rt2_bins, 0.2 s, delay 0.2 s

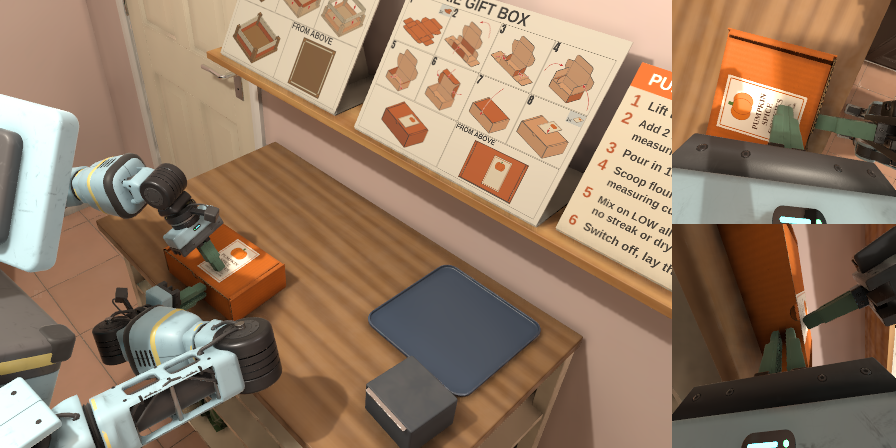R 515 -27 908, 98 9 -20, 20 -1 98, 8. L 573 -25 944, 18 -38 -91, -98 -4 -18, 0. Base. Camera 31 -830 1815, 59 51 -63, 65 -76 0

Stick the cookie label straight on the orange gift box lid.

0 123 128 132 128 128 128 234 132 138 148 127 125 129 255 128 128 128
